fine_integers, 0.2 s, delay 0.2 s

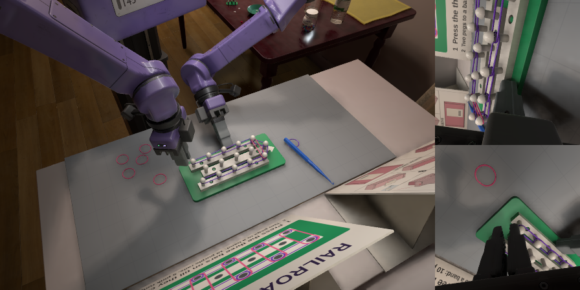R 421 -147 89, 11 10 -99, -65 76 0, 9. L 423 -13 32, 81 -20 -55, -54 14 -83, 0. Base. Camera 760 -313 612, -48 38 -79, 64 77 -1
42059,-14711,8869,-10461,28167,804,912,42326,-1312,3214,-14455,18527,-9903,0,0,0,0

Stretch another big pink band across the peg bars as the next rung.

40290,-20854,4285,-10485,28253,784,956,42368,-1314,2434,-14592,18708,-9718,0,-4,3,3
